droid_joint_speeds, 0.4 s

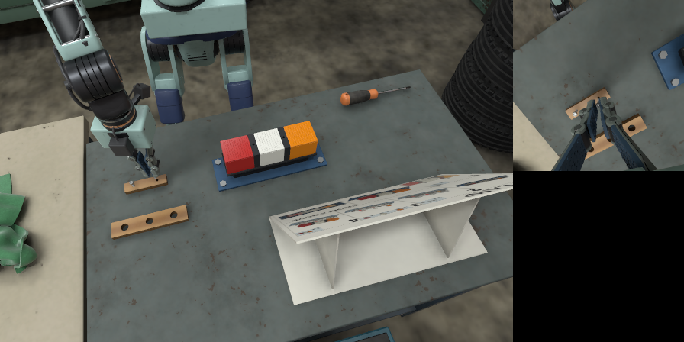R joints 44 42 42 109 -40 44 28, 491 -94 67, 0 0 -100, 13 99 0, 8. Torso joints 375. Camera 908 128 720, -50 2 -86, 10 99 -4

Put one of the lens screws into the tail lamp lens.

[0.18, -0.18, 0.37, -0.02, 0.08, 0.31, -0.51, 1.00, -0.002]
